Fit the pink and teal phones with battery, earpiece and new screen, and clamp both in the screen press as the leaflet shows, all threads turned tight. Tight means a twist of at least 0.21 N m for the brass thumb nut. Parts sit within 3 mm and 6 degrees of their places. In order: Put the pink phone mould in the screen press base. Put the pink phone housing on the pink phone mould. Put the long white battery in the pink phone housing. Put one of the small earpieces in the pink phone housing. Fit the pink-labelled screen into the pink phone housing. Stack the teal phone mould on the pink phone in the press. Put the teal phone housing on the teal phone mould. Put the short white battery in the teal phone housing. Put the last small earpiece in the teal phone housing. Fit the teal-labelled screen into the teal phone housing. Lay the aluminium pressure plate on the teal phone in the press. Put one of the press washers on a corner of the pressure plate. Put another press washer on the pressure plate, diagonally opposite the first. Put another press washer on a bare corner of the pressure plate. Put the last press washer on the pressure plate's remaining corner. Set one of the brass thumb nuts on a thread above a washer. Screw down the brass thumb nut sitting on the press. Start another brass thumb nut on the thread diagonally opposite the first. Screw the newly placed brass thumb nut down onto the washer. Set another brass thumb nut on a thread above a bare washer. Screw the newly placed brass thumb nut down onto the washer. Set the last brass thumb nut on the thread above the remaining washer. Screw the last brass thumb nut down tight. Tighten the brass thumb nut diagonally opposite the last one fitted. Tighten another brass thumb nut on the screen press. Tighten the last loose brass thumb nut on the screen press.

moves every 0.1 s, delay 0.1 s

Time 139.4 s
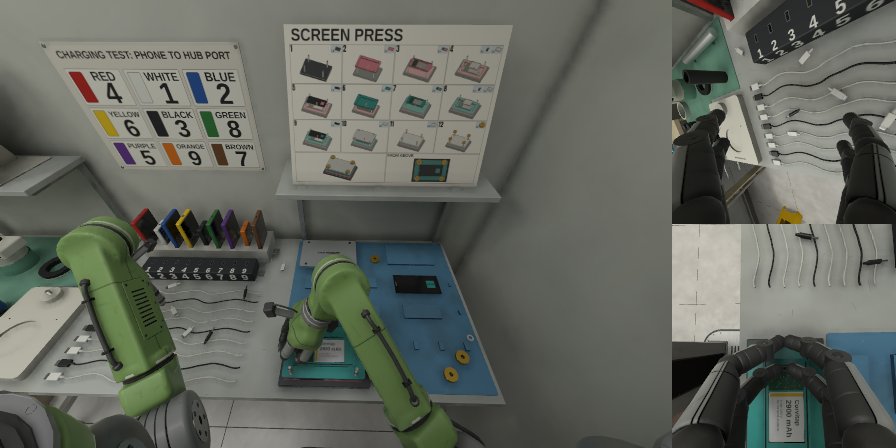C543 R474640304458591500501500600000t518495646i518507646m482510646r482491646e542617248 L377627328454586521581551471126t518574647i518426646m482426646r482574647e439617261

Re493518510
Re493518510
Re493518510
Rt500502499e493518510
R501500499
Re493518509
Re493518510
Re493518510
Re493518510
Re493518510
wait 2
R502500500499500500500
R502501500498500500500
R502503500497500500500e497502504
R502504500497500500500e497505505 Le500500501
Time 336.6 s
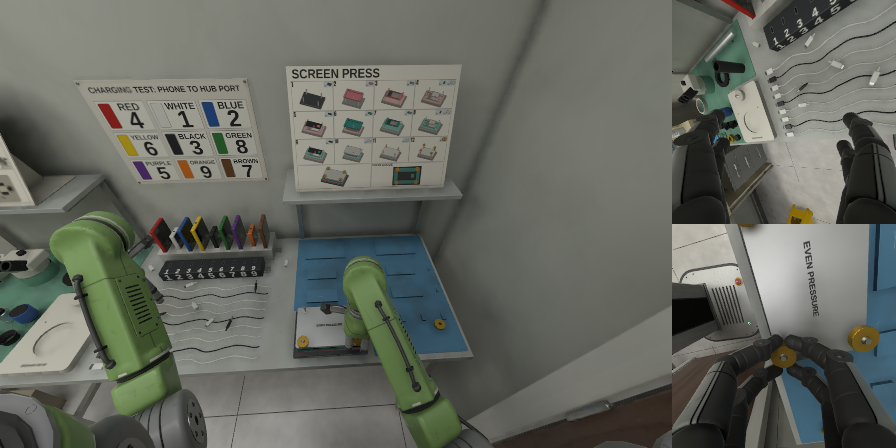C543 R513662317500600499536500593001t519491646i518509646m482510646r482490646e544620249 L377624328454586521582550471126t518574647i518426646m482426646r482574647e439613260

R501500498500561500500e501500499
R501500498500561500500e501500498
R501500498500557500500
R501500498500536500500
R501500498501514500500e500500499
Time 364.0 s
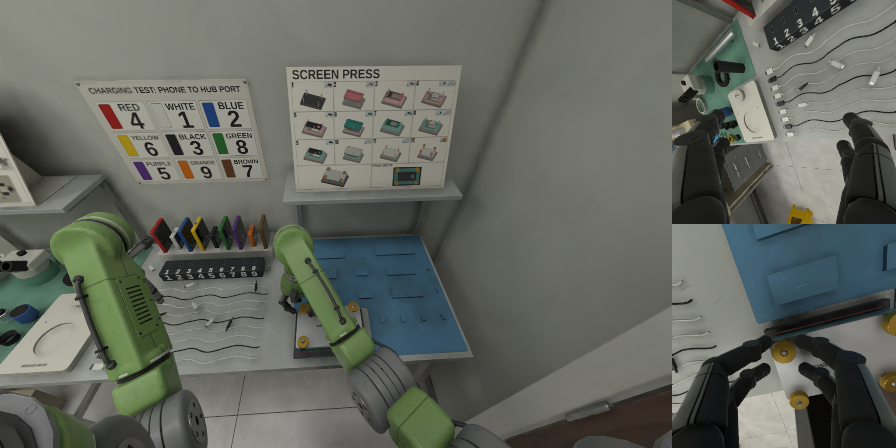C543 R477661337500600500598500482024t518480647i518520646m482523646r482477647e519625279 L377625328454586521582550471126t518574647i518426646m482426646r482574647e439614260

Rt500500499i500499500m500497500r500502500e501501501
Rt500499500i500500501
Rt500499500i500501500m500498500r500502500
hold
Rt500503500i500496500m500498500r500503500
R501499499500501501500t500505500i500495500m500495500r500505500
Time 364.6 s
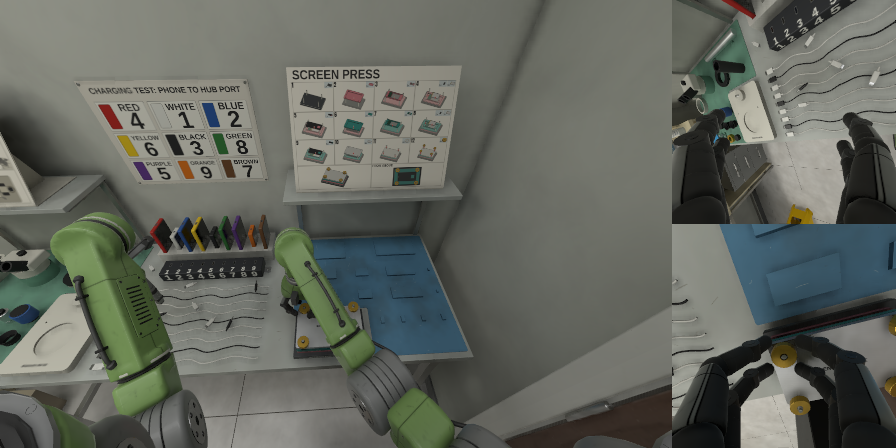C543 R477662338500600500598500482024t518480647i518520647m482520646r482480647e520625279 L377625328454586521582550471126t518574647i518426646m482426646r482574647e439614260

R501499499500503501500t500505500i500495500r500505500
R501499499500507500500t500505500i500494500m500495500r500505500
R501500499500514500500t500505500i500495500m500495500r500505500
R500499499500531500500t500501500i500499500m500499500r500501500
R501499499500548500500t500504498i500493497m500494497r500507497
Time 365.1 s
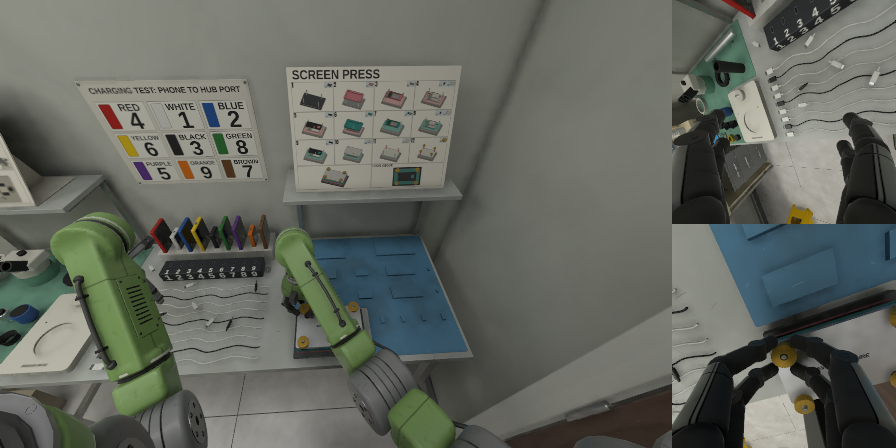C543 R477662338500600500594500466010t518487647i518513647m482513647r482487647e520624278 L377625328454586521582550471126t518574647i518426646m482426646r482574647e439614260

R501500498500556500500t500507496i500489495m500489495r500511495
R501500498500558500500t500512495i500483493m500484493r500517493
R500499499500558500500i500486494m500486495r500514494
R500498499500558500500
R500498499500558500500
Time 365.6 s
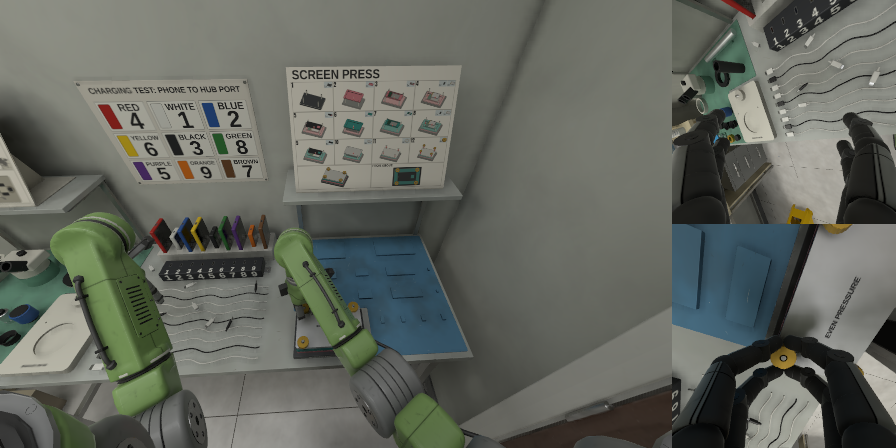C543 R477662338500600500521500402000t519493644i518508645m482507644r482492645e521619277 L377625328454586521582550471126t518574647i518426646m482426646r482574647e439614260

R501498499500558500500r500513495
R501498499500558500500r500512495
R501498499501558500500i500489495m500491496r500511495
R501498499500558500500t499505498i500490496m500492497r500510496
R501499499500558500500i500491496m500493497r500509496
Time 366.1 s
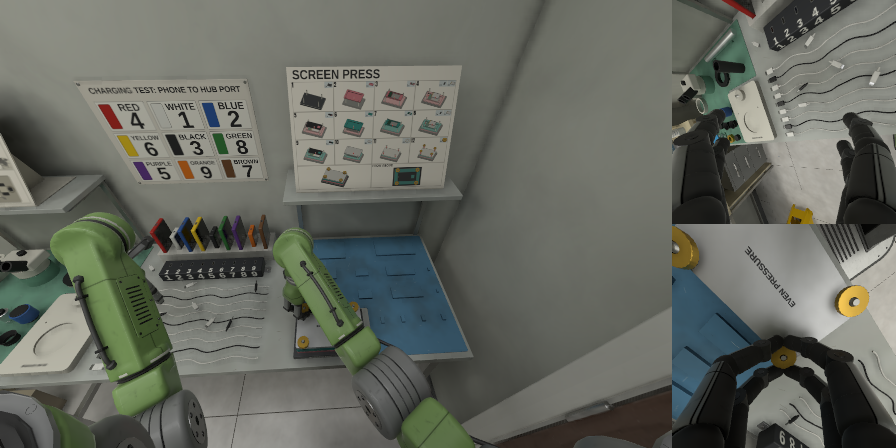C543 R477662337500600501425500434000t519493644i518507645m482507644r482492645e521614276 L377625328454586521582550471126t518574647i518426646m482426646r482574647e439614260

R501499499500558500500t499504499i500491497r500509497
R501499498500558500500i500492497m500494498r500508497
R501499498500558500500t499504499i500493497m500495498r500507497
R501499498500558500500t499502499i500495498m500496499r500506498
R501499498500558500500t500501500i500497499m500498500r500504499
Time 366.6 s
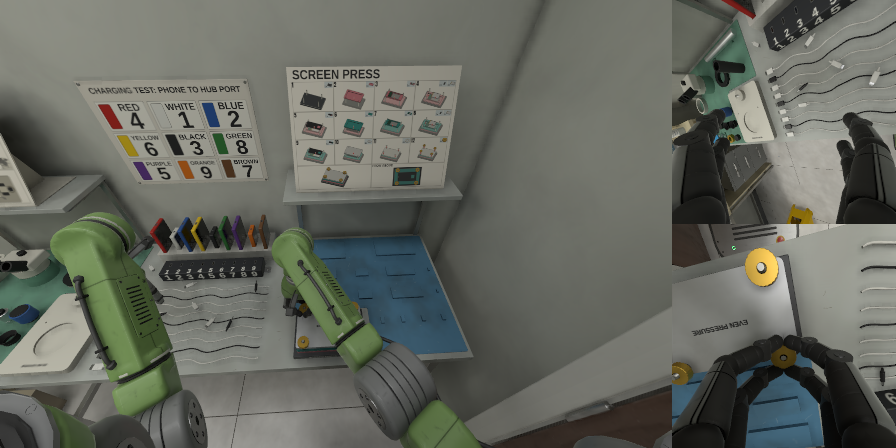C543 R477662338500600500406500533000t519492645i518508646m482507645r482492645e522608275 L377625328454586521582550471126t518574647i518426646m482426646r482574647e439614259

R501499498500558500500i500498499m500499500r500502499e500493501
R501500498500558500500t499500500i500499499m500499500r500502499
R500500498500558501500i500498500m500499500r500502500
R500500498500558501500t499500500r500501500e500494500
R501500499500558500500m500499500e500499501
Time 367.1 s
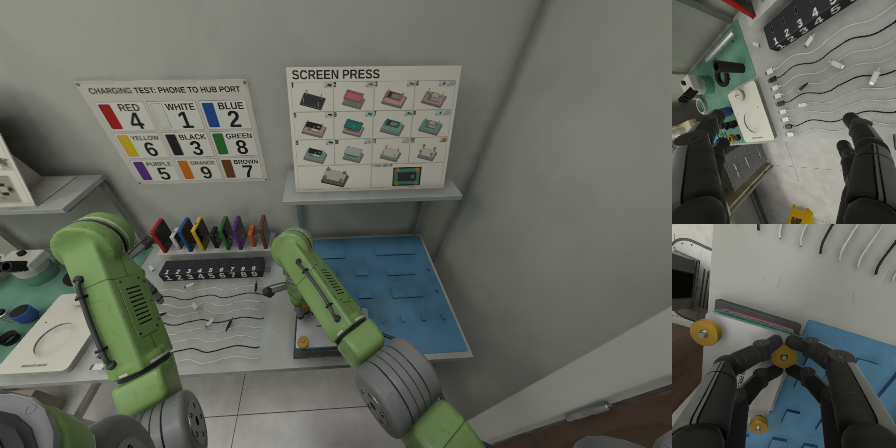C543 R477662338500600500483500599003t519491646i518510646m482509646r482491646e522604275 L377625328454586521582550471126t518574647i518426646m482426646r482574647e439614260

R501500499500559500500i500498499m500500499e499502501
R501500499500558500500
R501500498500558500500r500501500e500500500 Le500499501
R501500499500558500500i500499500m500499500e500500500
R501500499500558500500e500501500
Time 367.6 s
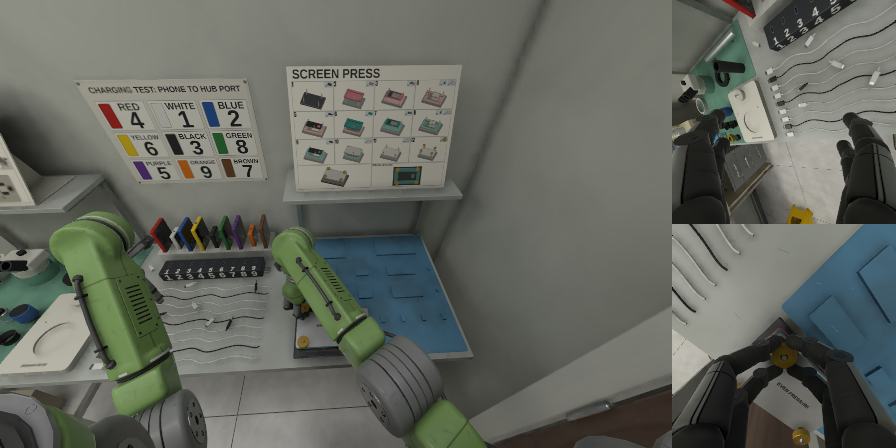C543 R477661338500600500578500563003t518491646i518510646m482511646r482491646e522603275 L377624328454586521582550471126t518574647i518426646m482426646r482574647e439613260

R501500498500554500500
R501500498500535500500
hold
hold
hold
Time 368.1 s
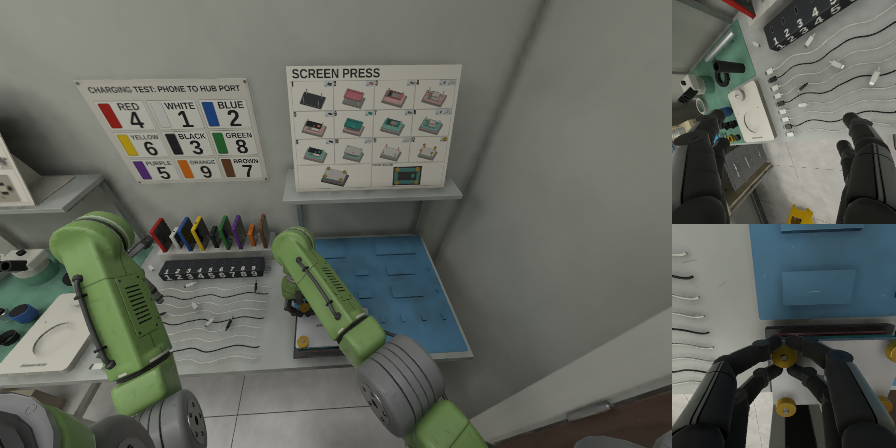C543 R477662338500600499600500505003t518490646i518510647m482510646r482491647e522602275 L377624328454586521582550471126t518574647i518426646m482426646r482574647e439613260

R501500498500499500500t500499500i500500499m500499500r500499500
R501500498500497500500t500497500i500502500m500502500r500497500
R501500498500492500500t500495500i500505500m500505500r500495500
R500500499500485500500t500495500i500506500r500494500
R500499499500468500500t500495500i500505500m500505500
R501499499501452500500i500504500
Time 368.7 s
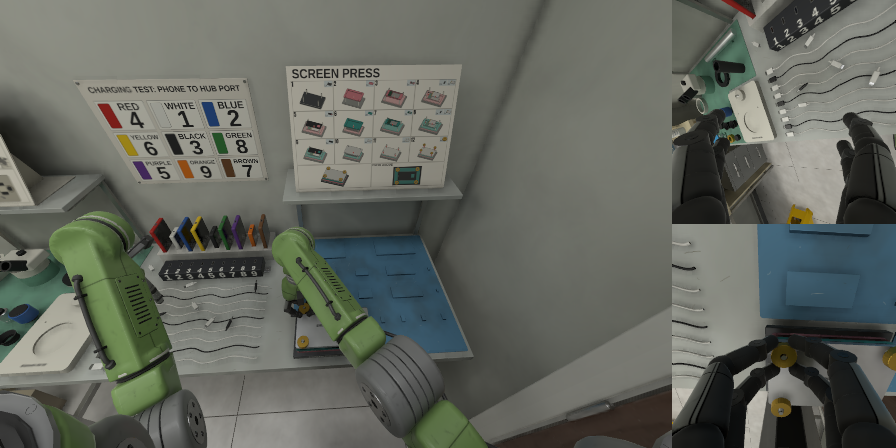C543 R477662337500600499598500522013t519485646i518514646m482514646r482486647e522603275 L377624328454586521582550471126t518574647i518426646m482426646r482574647e439613260

R501499499500443501500t500499500i500501500m500501500r500499500
R501500499500441500500
R501499500500441500500
R501499499500441500500
R501499499500442501500
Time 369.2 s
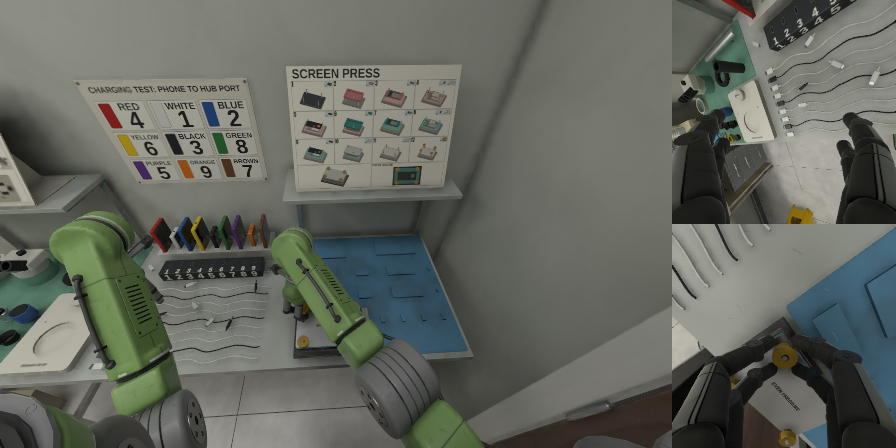C543 R477662338500600500531500595017t519484646i518516646m482516646r482484647e522607275 L377624328454586521582550471126t518574647i518426646m482426646r482574647e439613260

R501500499500442500500
R501500499500441500500
R501499499500441500500
R501499499500441500500
R501499499500442500500
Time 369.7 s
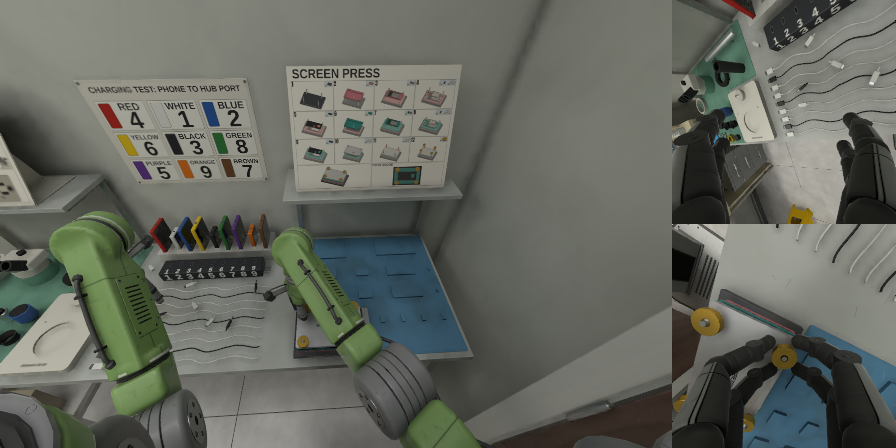C543 R477662337500600500431500573017t519484646i518516646m482516646r482484647e522611276 L377624328454586521582550471126t518574647i518426646m482426646r482574647e439613260

R501499499500442500500
R501500499500441500500
R501500499500441500500
R501500499500441500500
R501499499500441500500
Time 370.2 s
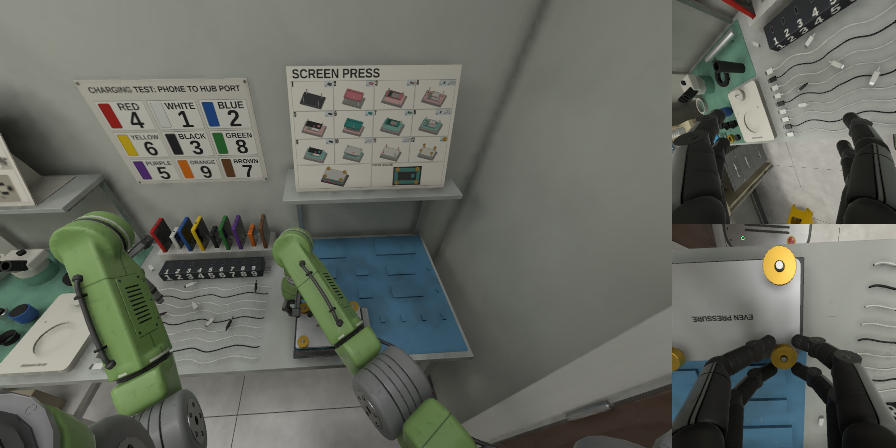C543 R477662337500600500403500475017t519484646i518516646m482516646r482484647e521616276 L377624328454586521582550471126t518574647i518426646m482426646r482574647e439613260

R501499499500441500500
R501499499500442500500
R501500499500442500500
R500499499500441500500
R501499499500442500500
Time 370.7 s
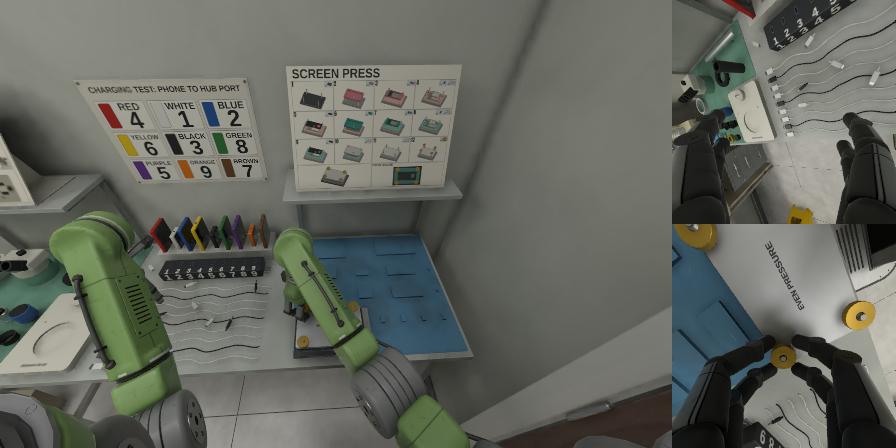C543 R477662338500600500476500403017t519484646i518516646m482516646r482484647e521620277 L377624328454586521582550471126t518574647i518426646m482426646r482574647e439613260

R501500499500441500500
R501500499501441500500
R501499499500442500500e499503501
R501499499500442500500
R501499499500441501500
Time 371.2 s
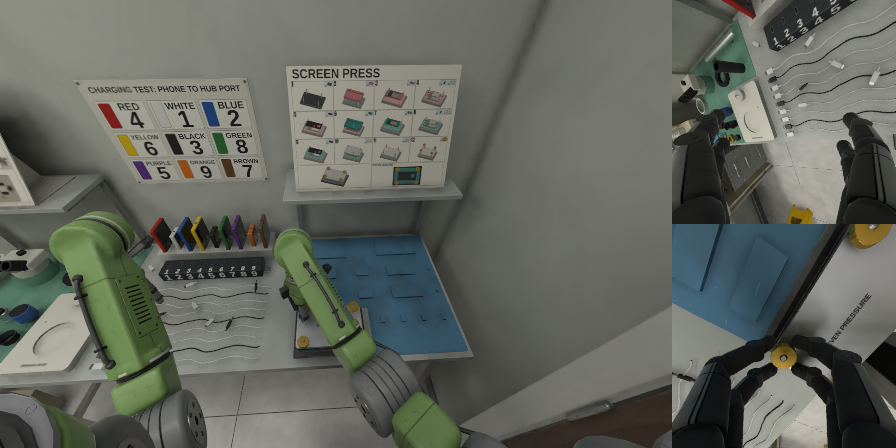C543 R477662338500600500574500432017t519484646i518516646m482516646r482484647e520623278 L377625328454586521581550471126t518574647i518426646m482426646r482574647e439613260

R501500499500445500500
R501499499500465500500
hold
hold
hold
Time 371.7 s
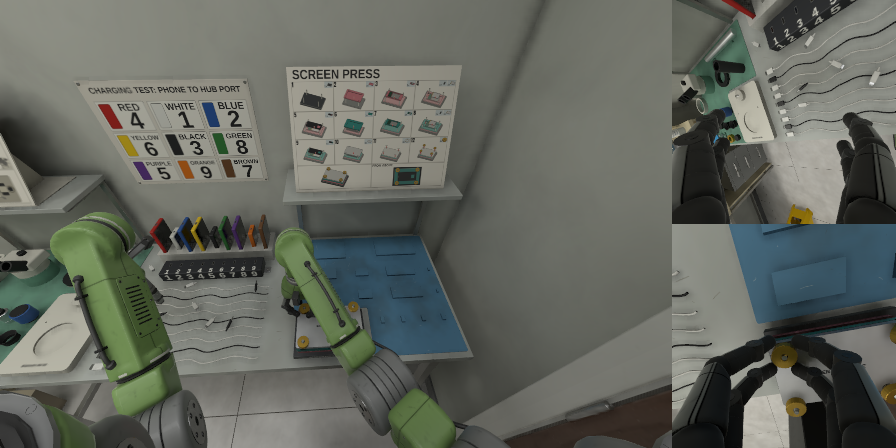C543 R477662338500600500599500489017t519484646i518516646m482516646r482484647e520624278 L377625328454586521582550471126t518574647i518426646m482426646r482574647e439613260

Rt500504500i500495500m500496500r500505500
R501500499500503500500
R501500499500508500500t500504500
R501499499500514500500i500497499m500498500r500503499
R500499499500531500500t500505498i500491496m500492497r500509496
R500499499501549500500t500506497i500490496m500491496r500510496
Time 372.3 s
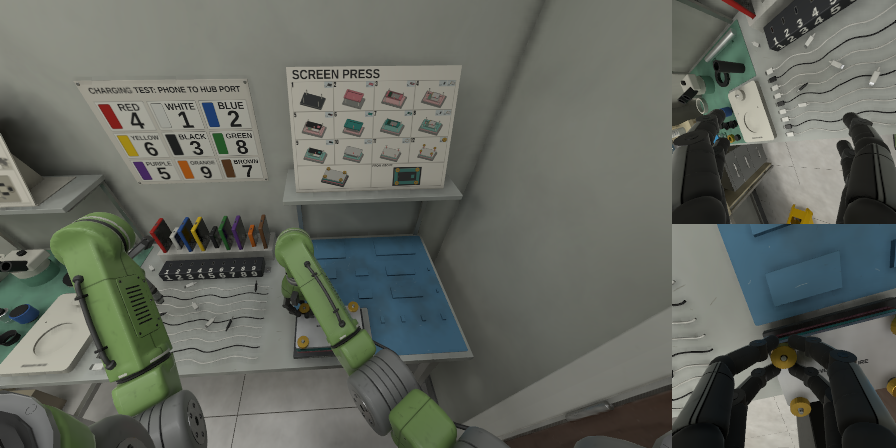C543 R477662338500600500596500473008t519488646i518512646m482512646r482489646e520623278 L377625328454586521582550471126t518574647i518426646m482426646r482574647e439613259

R501499499501557500500t500507497i500490496m500490496r500509496
R501498499500559500500t500506497i500490496m500491496r500509496
R501498499500559500500t500507497i500489495m500490496r500511495
R501498499501559500500t499508497i500487494m500489495r500512494
R501498499501559500500
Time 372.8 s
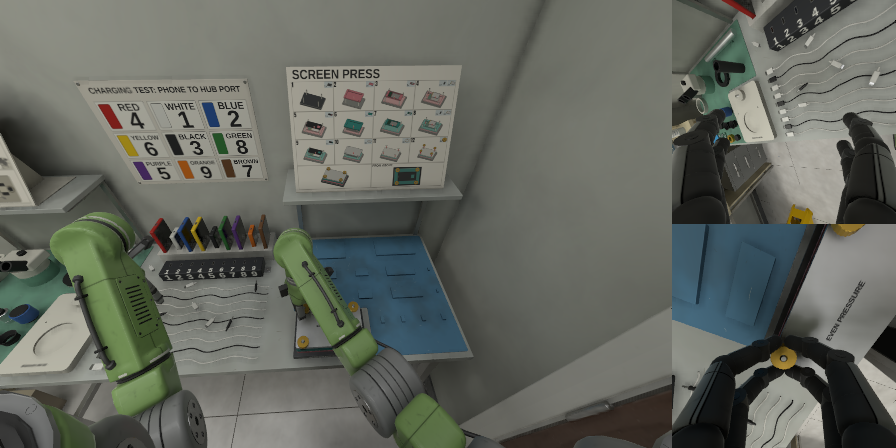C543 R477663337500600500526500403001t519491645i518508645m482507644r482492645e521619277 L377625328454586521582550471126t518574647i518426646m482426646r482574647e439613259

R501498499500559500500
R501498499500559500500t499506497i500488495
R501498499500558500500t500505497i500490495m500492496r500511495
R501498499500558500500t500505498i500491496m500493497r500510496e501493500
R501498499500559501500t499504498r500509496
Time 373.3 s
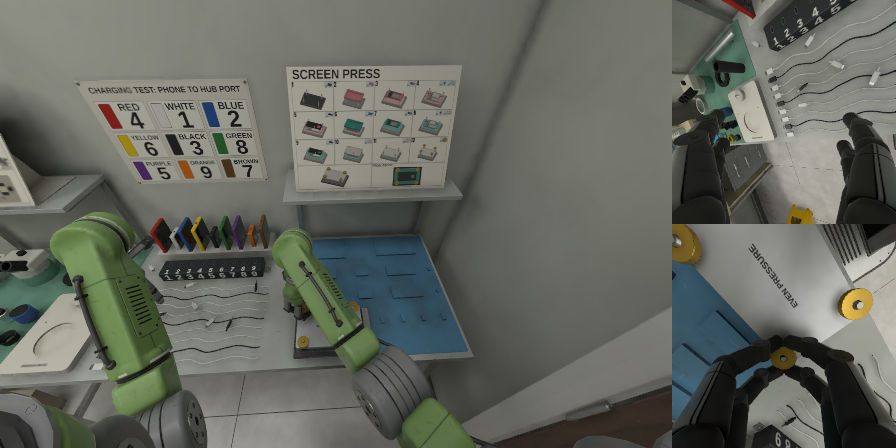C543 R477663337501600500428500431000t519492645i518508645m482507644r482492645e521614276 L377625328454586521582550471126t518574647i518426646m482426646r482574647e440613259

R501498498501559500500t499505498i500490496m500492497r500510496
R501498498500559500500
R501498498500559500500
R501498498500559500500
R501499498500558500500t500504498i500492496m500493497r500508496
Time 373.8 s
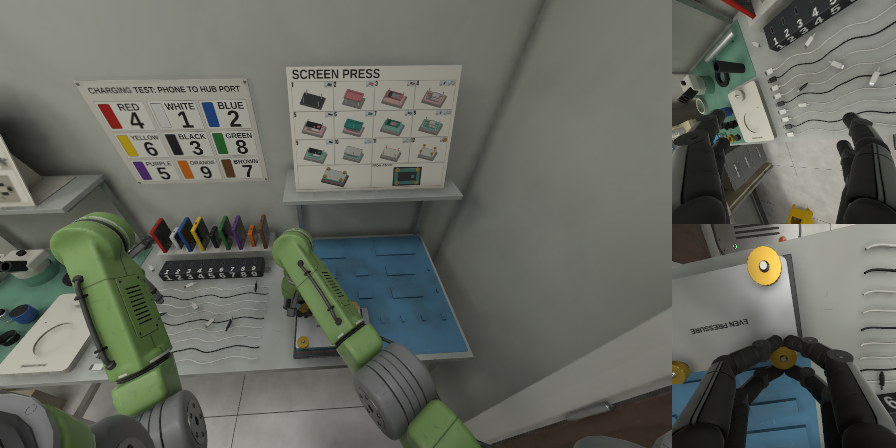C543 R477663337501600500405501531001t519491645i518508645m482508645r482492645e522608275 L377625328454586521582550471126t518574647i518426646m482426646r482574647e439613259

R501499498500559500500t500503499i500493497m500494498r500507497
R501499498500559500500t500502499i500494497m500495498r500506497e500493500
R500499498500559500500i500494497m500496498
R500499498501559500500i500495498r500505498e500495500
R500499498501559500500e500498500
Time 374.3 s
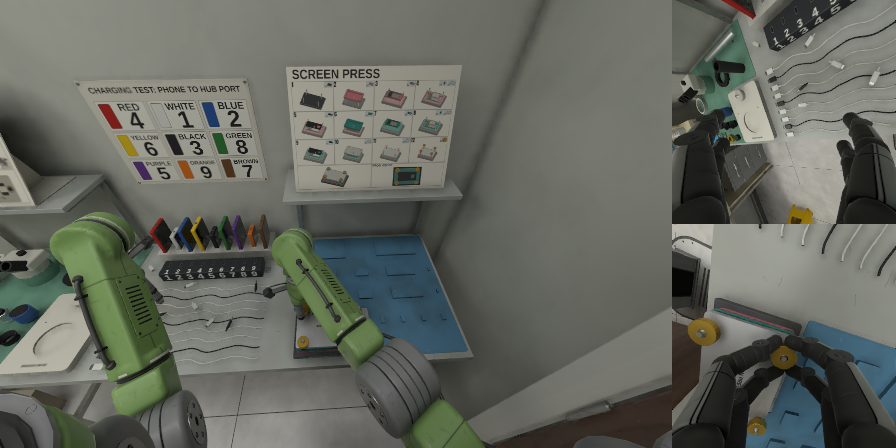C543 R477663338501600499482501598001t519491645i518509645m482508645r482492645e522604275 L377625328454586521582550471126t518574647i518426646m482426646r482574647e439613259

R500498498500558501500t499503499i500493497m500494497r500506497e500501500
R500499499500558501500t499504498i500492496m500493497r500508496
R500499499500559500500e500500501 Le500499501
R500498498500559500500
R500498499500559500500t500504498i500491496m500492496r500508496
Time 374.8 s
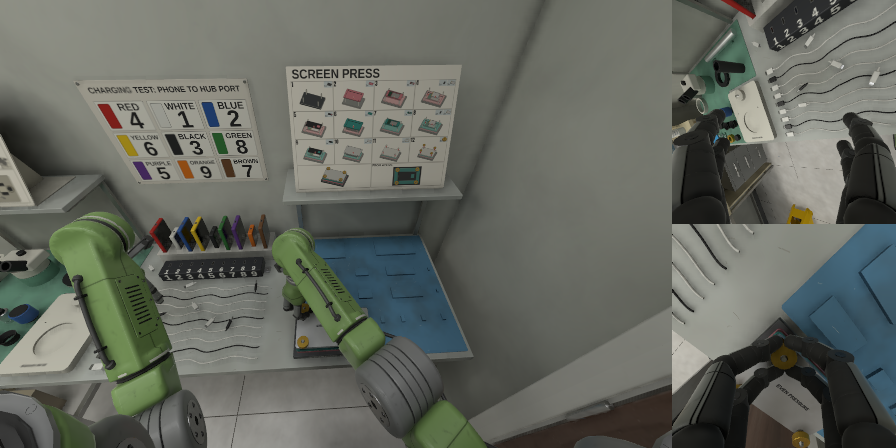C543 R477662338500600499578500563001t519492645i518509645m482508645r482493645e522603275 L377624328454586521582550471126t518574647i518426646m482426646r482574647e439613259

R501498499500555500500t500505498i500489495m500490496r500510496
R501498499501535500500t500506498i500488495m500489495r500511495
R500498499501514500500t499506497
Rt499504498i500491496m500493497r500509496
Rt499502499i500494497m500495498r500506497
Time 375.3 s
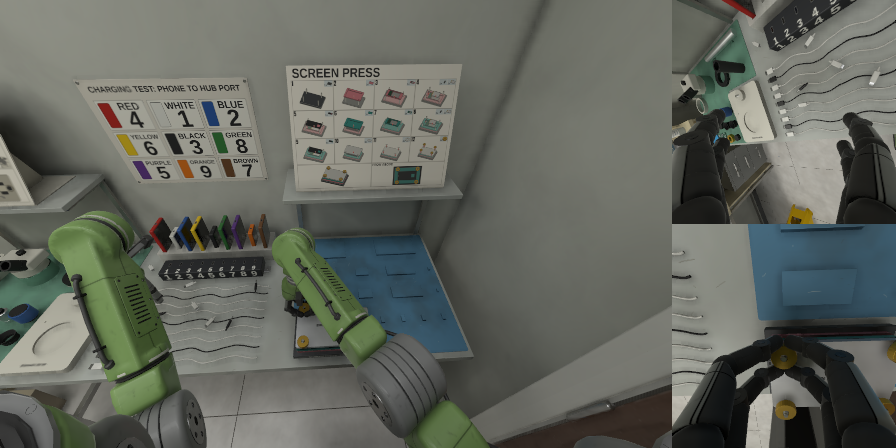C543 R477662338500600500600500504000t519492645i518508645m482508645r482493645e522600275 L377624328454586521582550471126t518574647i518426646m482426646r482574647e439612259

R501498499500499500500
R501498499500498500500t499500500i500497498m500498499r500502499
R501498499500497500500t500496501i500502500m500503500r500496500e500504501
R501499499500493500500t500493501i500506501m500507501r500493501
R501499499500486500500t500493502i500507502m500508502r500492502
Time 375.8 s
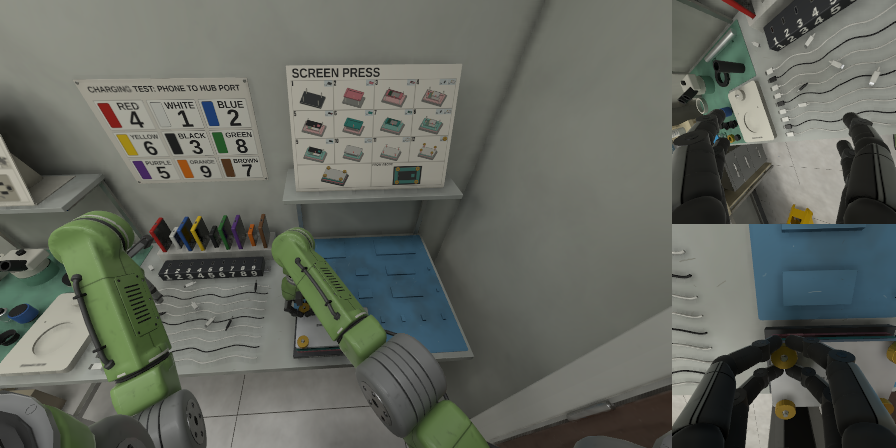C543 R477661338500600500600500508005t519490645i518510645m482510645r482490645e522600275 L377623328454586521582550471126t518574647i518426646m482426646r482574647e439612260

R501499499500468500500t500494501i500506501m500507502r500493501
R501500498500452500500t500498501m500505502r500497501
R501500498500444500500i500501500m500501500
R501499499500442500500t500501500m500499500
R501499499500441500500i500499500r500501500
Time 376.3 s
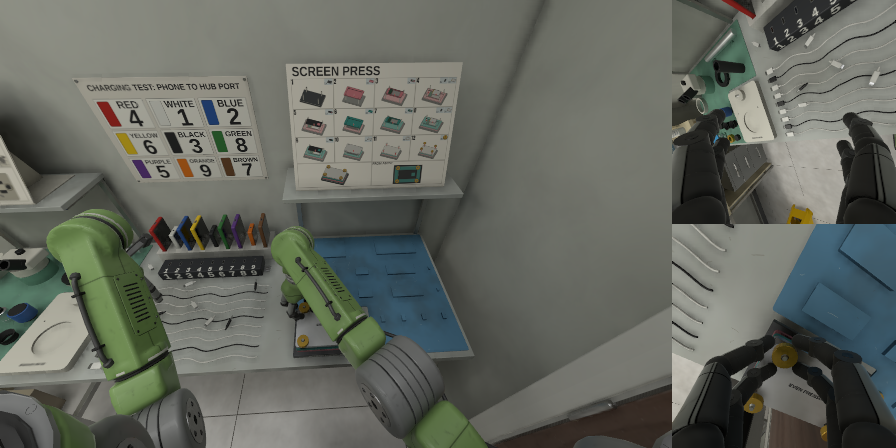C543 R477661337500600500568500573018t519483647i518517647m482517647r482483647e522603275 L377623328454586521582550471126t518574647i518426646m482426646r482574647e439612260

R501499499500441500500
R501500499499441500500
R501500499499441500500
R501499499500441500500
R501499499500442501500
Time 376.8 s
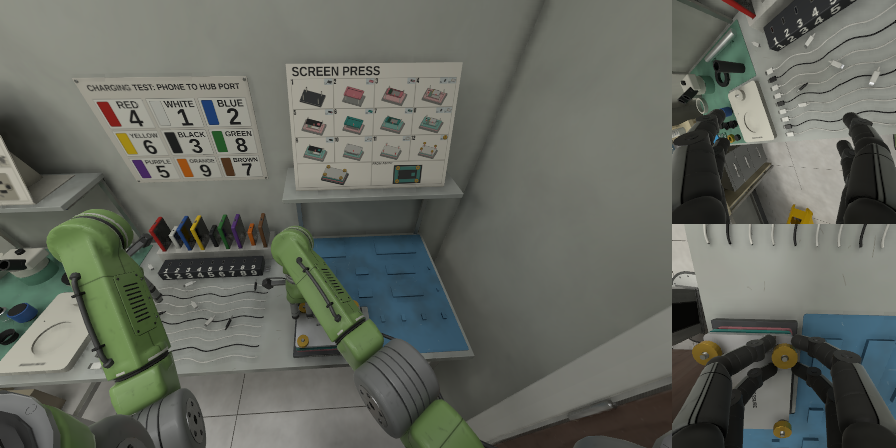C543 R477661338500600500468501595016t519484647i518516647m482516647r482484647e522608276 L377623328454586521582550471126t518574647i518426646m482426646r482574647e439612260

R501499499500442500500
R501499499500442500500
R500499499500441500500
R501500499500441500500
R501499499500442500500
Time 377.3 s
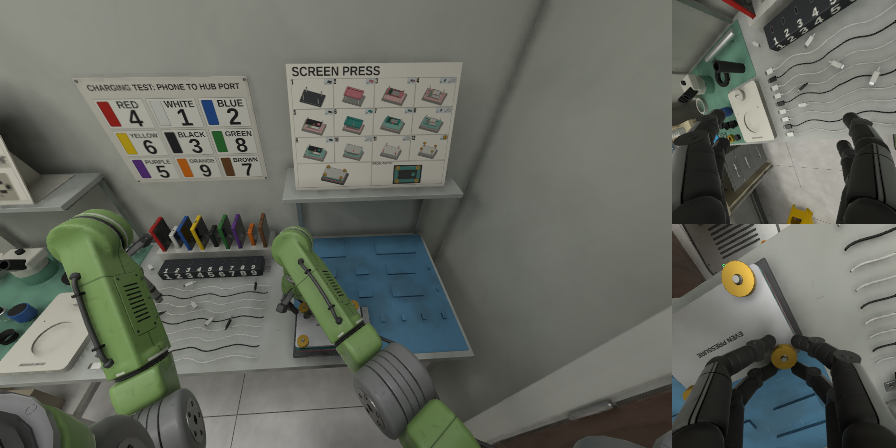C543 R477661338500600500402500518016t519484647i518516647m482516647r482484647e521612276 L377623328454586521582550471126t518574647i518426646m482426646r482574647e439612260

R501499499500442500500
R501499499500442500500
R501500499500442500500
R501499499500441500500
R501499499500441500500
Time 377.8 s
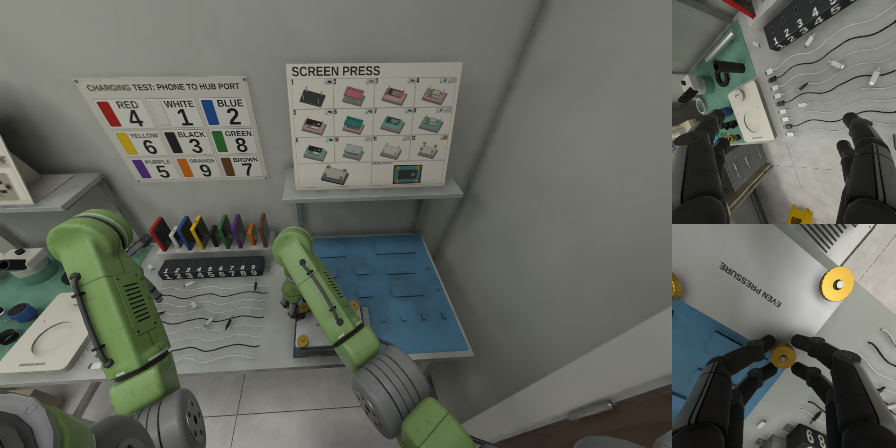C543 R477661338500600500437500423016t519484647i518516647m482516647r482484647e521616277 L377623328454586521582550471126t518574647i518426646m482426646r482574647e439612260

R501499499500442500500
R501499499500442500500
R501499499500441500500
R501500499500441500500
R501499499500441501500
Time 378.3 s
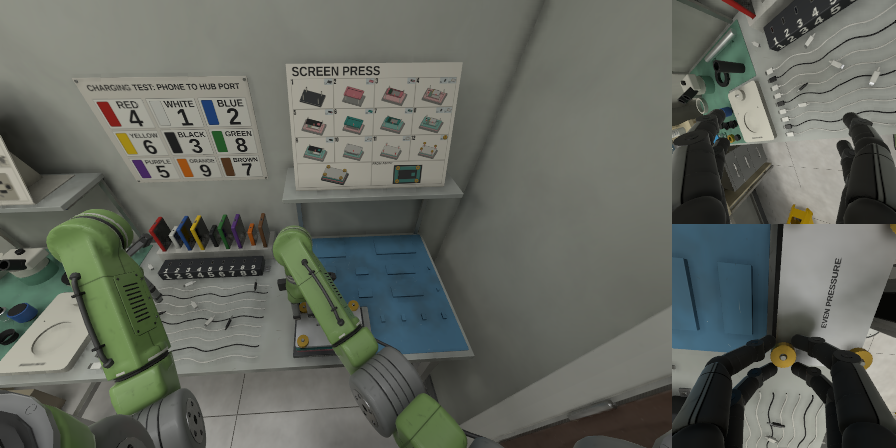C543 R477661337500600500538500407016t519484647i518516647m482516647r482484647e520620278 L377623328454586521582550471126t518574647i518426646m482426646r482574647e439612260

R501499499500442501500
R501499499500442500500
R500499499501445500500
R500499499500465500500
R501499499500487500500
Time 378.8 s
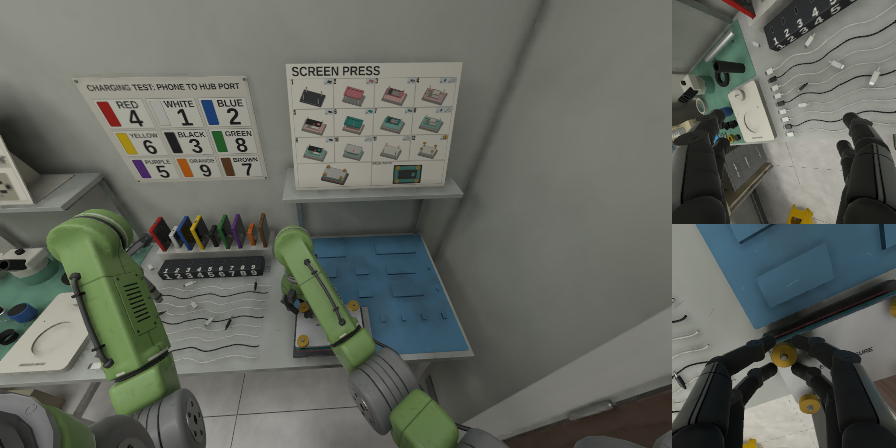C543 R477661337500600500599500483016t519484647i518516647m482516647r482484647e519623279 L377623328454586521582550471126t518574647i518426646m482426646r482574647e439612260

hold
hold
R501499499500501500500t500503500i500497500m500497500r500503500
R501499499500503500500t500502499i500497499m500497499r500503499
R501499499500507500500t500506498i500492497m500491497r500509497
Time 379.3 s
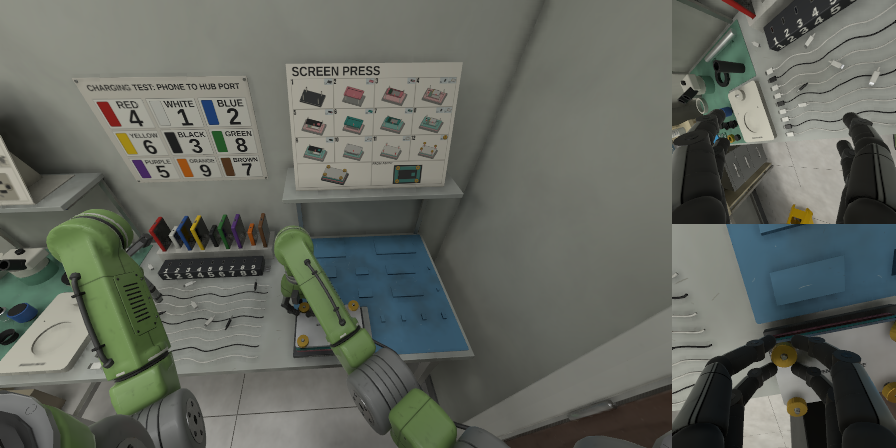C543 R477661338500600500599500487014t519485647i518515647m482515647r482485647e519623279 L377623328454586521582550471126t518574647i518426646m482426646r482574647e439612260

R501500499500515500500t500503500i500497500m500497500r500503500
R501499499500532501500t500503499i500495498m500495498r500505498
R500499499501548500500t500506498i500491497m500492497r500508497
R501499499500556500500t500507497i500490496m500489495r500509496
R501499499500558500500t500507497i500490496m500490496r500510496
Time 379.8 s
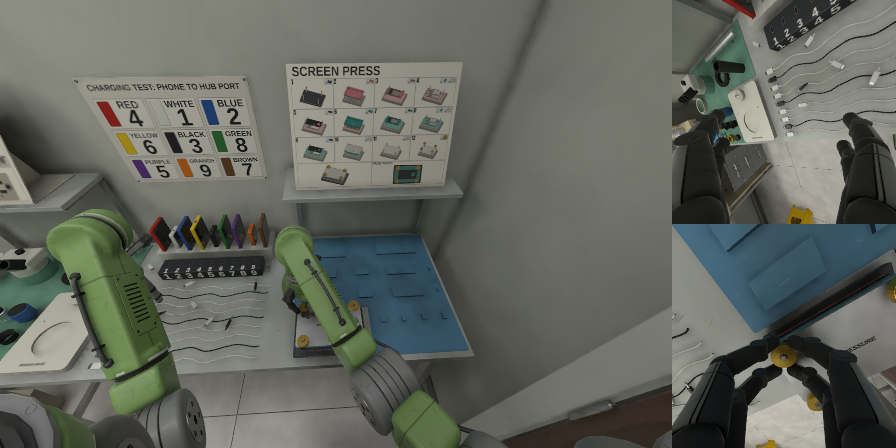C543 R477661338500600500578500437004t519490645i518510645m482508645r482492645e520621278 L377623328454586521582550471126t518574647i518426646m482426646r482574647e439612260

R501499499500559500500t499507497i500489495m500490495r500510495
R501498499501559500500i500489495m500490495r500511495
R501498499501559500500
R501498499500558500500
R501498499500559500500
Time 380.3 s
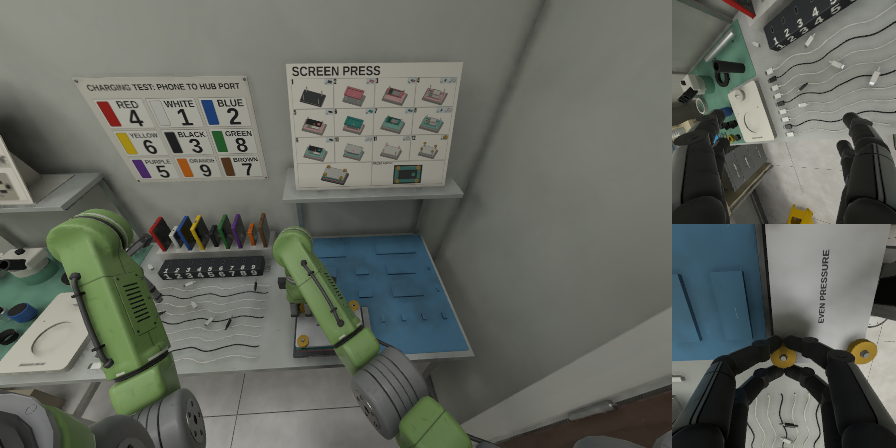C543 R477661337500600500482500402001t519491645i518508645m482507644r482492644e521615276 L377623328454586521582550471126t518574647i518426646m482426646r482574647e439612260

R501498499500559500500
R501498499500558500500e500492499
R501498499500558500500
R501498498500558500500
R501498498501559500500
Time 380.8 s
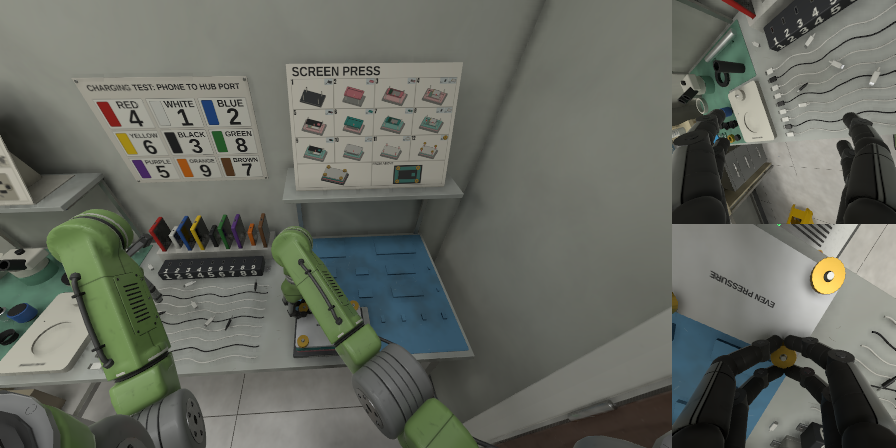C543 R477661338501600500405501468001t519491645i518508645m482507644r482492644e521610276 L377623328454586521582550471126t518574647i518426646m482426646r482574647e439612259

R501499498501559500500
R501498498500559501500e501491500
R501498498500558501500
R501499498500558500500
R501498498500558500500
